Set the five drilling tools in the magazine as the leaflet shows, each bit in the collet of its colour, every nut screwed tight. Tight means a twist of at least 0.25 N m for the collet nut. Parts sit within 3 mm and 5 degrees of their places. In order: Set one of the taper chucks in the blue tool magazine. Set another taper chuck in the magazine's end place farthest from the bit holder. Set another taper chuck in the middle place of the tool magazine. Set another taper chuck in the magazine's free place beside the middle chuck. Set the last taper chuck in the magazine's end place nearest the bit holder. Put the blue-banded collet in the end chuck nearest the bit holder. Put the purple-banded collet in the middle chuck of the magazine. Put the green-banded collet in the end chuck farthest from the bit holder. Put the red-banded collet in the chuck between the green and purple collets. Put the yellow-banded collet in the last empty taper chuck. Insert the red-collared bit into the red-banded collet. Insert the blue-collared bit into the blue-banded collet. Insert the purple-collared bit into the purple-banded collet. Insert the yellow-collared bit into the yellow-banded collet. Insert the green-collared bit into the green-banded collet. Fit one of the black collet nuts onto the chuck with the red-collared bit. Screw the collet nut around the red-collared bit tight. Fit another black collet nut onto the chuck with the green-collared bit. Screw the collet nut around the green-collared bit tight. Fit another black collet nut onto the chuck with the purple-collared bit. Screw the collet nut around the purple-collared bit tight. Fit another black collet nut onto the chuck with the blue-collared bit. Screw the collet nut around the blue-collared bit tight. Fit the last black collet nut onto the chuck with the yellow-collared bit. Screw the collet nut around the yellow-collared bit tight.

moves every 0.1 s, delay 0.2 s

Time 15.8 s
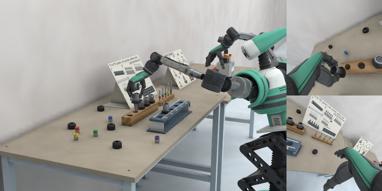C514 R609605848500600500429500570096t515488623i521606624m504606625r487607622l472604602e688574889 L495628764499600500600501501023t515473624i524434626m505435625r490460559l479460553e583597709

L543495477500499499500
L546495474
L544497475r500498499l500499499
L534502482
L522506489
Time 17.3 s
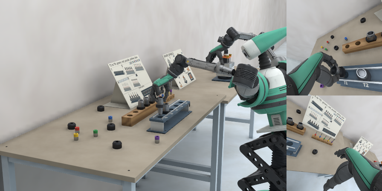C514 R609605848500600500429500570096t515488623i521606624m504606625r487607622l472604602e688574889 L524629747500600500600500502023t515473624i524434626m505436625r490457556l478458551e615589693

hold
L502506501500503501500
L503515501499505502500
L503522500499504502500
L502524499
L501519499
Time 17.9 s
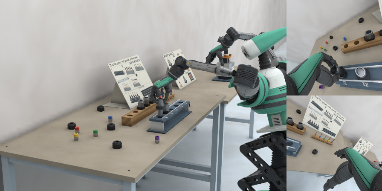C514 R609605848500600500429500570096t515488623i521606624m504606625r487607622l472604602e688574889 L525632747499600500600501498023t515473624i524434626m505436625r490457556l478458551e616590692

L501512500
L501507500
L501504500
L501501500
hold
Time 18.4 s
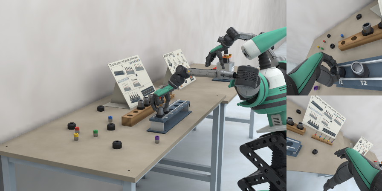C514 R609605848500600500429500570096t515488623i521606624m504606625r487607622l472604602e688574889 L525642747498600499600502497023t515473624i524434626m505436625r490457556l478458551e617591692

hold
L501498500
hold
hold
hold
L501498500
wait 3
L501500500t502479493i497513496m501509496
L501501500t500494499i499504499m500503499
L502501501500499500500t500501500i500499500m500499500
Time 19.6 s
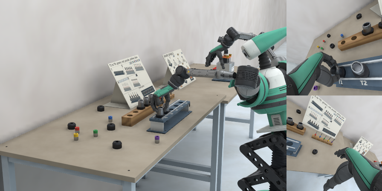C514 R609605848500600500429500570096t515488623i521606624m504606625r487607622l472604602e688574889 L525642747498600499600502497023t515473624i524434626m505435625r490457556l478458551e617591692

L502500501t500502500i501499500m499499500
L501496500t500502500i500499500m500499500
L501490500500501500500t500503500i500499500m500499500
L501483500t500506500i500495500m500495500r500501502l500501501
L500478503500502500500t500510500i499489499m500488499r500501504l500502504
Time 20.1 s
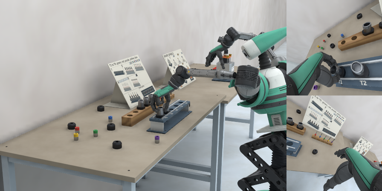C514 R609605848500600500429500570096t515488623i521606624m504606625r487607622l472604602e688574889 L525642747498600499600502498028t515475624i525431626m505432625r490457556l478458551e617590692

L493478514500507500500t500508500i499492499m501489499l501503504
L486482527501514499500t500504500m501495500r500501506l501501505
L482492536500517499500
L480501540500517500500r500501505l500500503
L480506542500517500500i500501500r500500502
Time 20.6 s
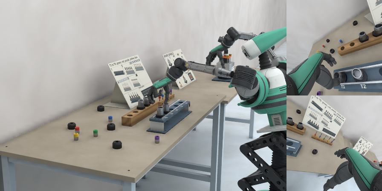C514 R609605848500600500429500570096t515488623i521606624m504606625r487607622l472604602e688574889 L522632753498600500599502486048t515484624i524422625m506421625r490459561l478461555e611592693

L481506542500518500500r500500502l500500502
L481506542500518500500
L480506542501517500500
L480506542501517500500
L480506541500517500500
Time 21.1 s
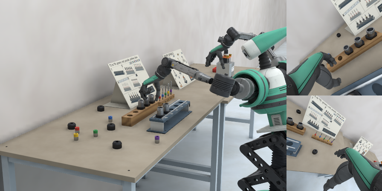C514 R609605848500600500429500570096t515488623i521606624m504606625r487607622l472604602e688574889 L512634775499600500589500455047t515484624i523422625m506422625r490459566l478461559e589603701

L481507539500517500500e465548547
L484508537500517500500
L489509527500517500500
L495511515500516500500
L498507506500510501500
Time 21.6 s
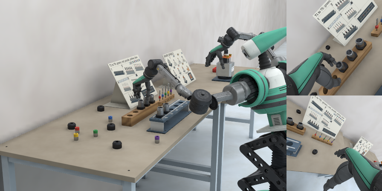C514 R609605848500600500429500570096t515488623i521606624m504606625r487607622l472604602e688574889 L503637794500600500573500431047t515484624i524422625m506422625r490459566l478461559e569627723

L499502502500504501500
L500499500
hold
L500500499t500497500i500502500m500502500
L500506500t500495500i500504500m500505500
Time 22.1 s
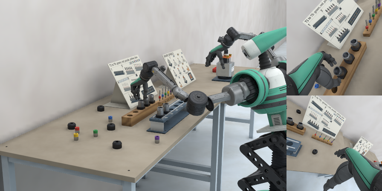C514 R609605848500600500429500570096t515488623i521606624m504606625r487607622l472604602e688574889 L500640801500600500558500419047t515484624i524422625m506422625r490459566l478461559e567630729

L500512502i500504500
L501513502t500496500i500504500m500505500
L501511501t500496500i500504500m500505500
Lt500496500i500504500m500505500
L500501500t500496500i500504500m500505500
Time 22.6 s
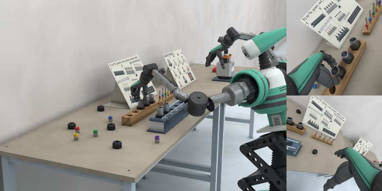C514 R609605848500600500429500570096t515488623i521606624m504606625r487607622l472604602e688574889 L500644801500600500558500419038t515480624i523427625m506427625r490459566l478461559e568630727

Lt500496500i500504500m500505500
Lt500496500i500504500m500502500
Lt500501500i500504500m500499500
Lt500495499i500501500m500503499
Lt501483496i499506499m500509497r500500498l501500498
Lt503473492i499511497m500514495r500500497
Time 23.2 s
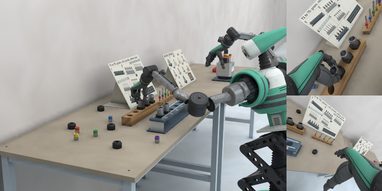C514 R609605848500600500429500570096t515488623i521606624m504606625r487607622l472604602e688574889 L500646801500600500558500419027t515475624i524433625m506433625r490459566l478461559e568631727

L500498499t503474491i499511496l501500497
L500491500t502473491i498513496m499515495r500500497
L500482500r500500497l501500498
L501469500t502472490i498514496m499516494l500500498
L504459499500500500500t502470489m499516493r500500497l500500498
L516460494l500500498
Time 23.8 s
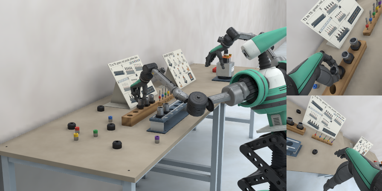C514 R609605848500600500429500570096t515488623i521606624m504606625r487607622l472604602e688574889 L500643801500600500558500419024t515473624i523434625m506434626r490460562l479460556e568630728

L531469487r500499497l500499498
L541481480
L546489477501499500500
L549492478500500500500r499499498l500499498e545446439
L550493480e554436448
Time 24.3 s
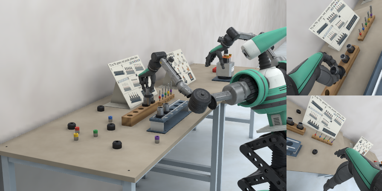C514 R609605848500600500429500570096t515488623i521606624m504606625r487607622l472604602e688574889 L514627795500600500559500419024t515473624i524434625m505434626r490459558l479459553e570625722

L549495479501500499500e555449461
L544497480501499499500
L533502484501499499500
L520507490
L509505496
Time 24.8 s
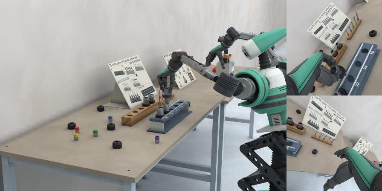C514 R609605848500600500429500570096t515488623i521606624m504606625r487607622l472604602e689573889 L538626784499600499559500419023t514472624i524434625m505434626r490458556l478459551e596600698

L503501499
Lt504471489i497515495r500499500
hold
L501499499500499500500
L502507499500496502500
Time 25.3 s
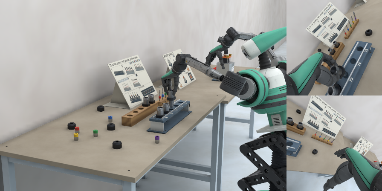C514 R609605848500600500429500570096t515488623i521606624m504606625r487607622l472604602e688574889 L541628782500600500559500419023t514472624i524434625m505434626r490458556l478459551e602598694

L503515499499493503500
L503521499499495503500
L501524499
L500520499
L501513500
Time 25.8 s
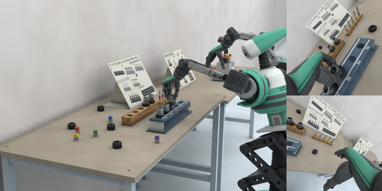C514 R609605848500600500429500570096t515488623i521606624m504606625r487607622l472604602e688574889 L542636782497600499565501424023t515472624i524434625m505434626r490457556l478459551e606596694

L501506500
L501503499
L501501499
hold
hold
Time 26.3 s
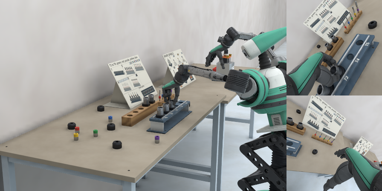C514 R609605848500600500429500570096t515488623i521606624m504606625r487607622l472604602e688574889 L542642782497600499565502424023t515472624i524434625m505434626r490457556l478459551e606595693

L500498500
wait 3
L501501499t501482495i498510497m501510496
L502502499500499500500t500497500i500502500m500502500
Lt500501500i500499500m500499500
L501501499t500502500i500499500m500499500
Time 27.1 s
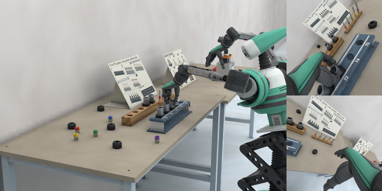C514 R609605848500600500429500570096t515488623i521606624m504606625r487607622l472604602e688574889 L542642782497600499565501424023t515472624i524434625m505434626r490457556l478459551e606595693

L501497499t501502500i500498500m500499500
L501491500t500502500i500498500m500499500
L501483500t500507500i499493500m500494499r500501502l500501501
L499478502500502500500t500510500i499490500m501489499r500501504l500501503
L489478511500506500500i500493500m501491499r500503505l501502506
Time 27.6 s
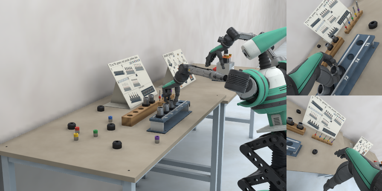C514 R609605848500600500429500570096t515488623i521606624m504606625r487607622l472604602e688574889 L542641782497600499565501424030t515475625i524430626m505430626r490457556l478459551e606595693

L478481521500510499500m501496500r500501506l500500504
L470491529500512499500t500501500m501501500l500500502
L467499533500512499500r500499503l500500502
L466503533500512499500r500500502
L466504533500512499500r500500502e449560553
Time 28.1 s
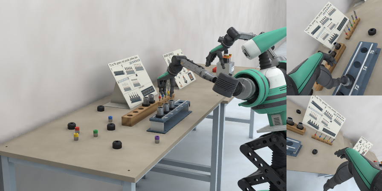C514 R609605848500600500429500570096t515488623i521606624m504606625r487607622l472604602e688574889 L534631789497600499555501417048t515484625i524422626m506421625r490460563l478460556e592602700

L466505533500512500500l501500502
L467505534500513500500r500500501
L470509531500513500500
L474513527500512500500
L483516517499512501500
